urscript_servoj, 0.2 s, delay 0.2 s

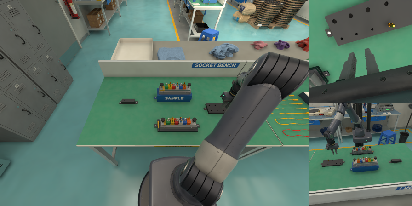R joints 37 46 75 0 59 -37, 472 -305 100, 0 1 -100, 0 -100 -1, 21. Torso joints 494. Base. Head 0 52. Camera 17 153 713, 62 0 -78, 0 -100 0
servoj([0.6393, 0.8043, 1.3109, 0.0057, 1.0335, -0.6432])
rq_move(206)
set_torso([0.494])
set_base([0.000, 0.000, 0.0000])
set_head([0.0011, 0.9002])

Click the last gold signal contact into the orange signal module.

servoj([0.7195, 0.9908, 1.0112, 0.0020, 1.1419, -0.7206])
